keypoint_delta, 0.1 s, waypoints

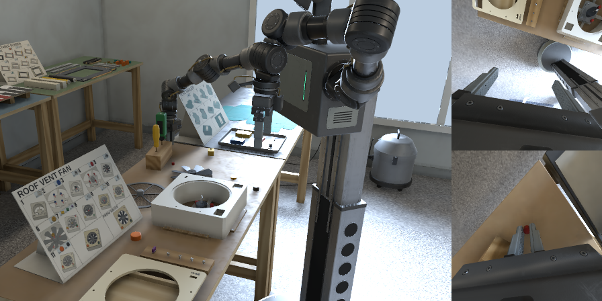R -253 843 2160, 0 100 1, 75 0 66, 13. L 113 422 1154, 0 100 0, 28 0 96, 110. Base. Camera 878, 1 38 93, 100 -3 0

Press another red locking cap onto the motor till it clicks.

R530480476510500507491500491 L502500501499499498499499498 B500500500
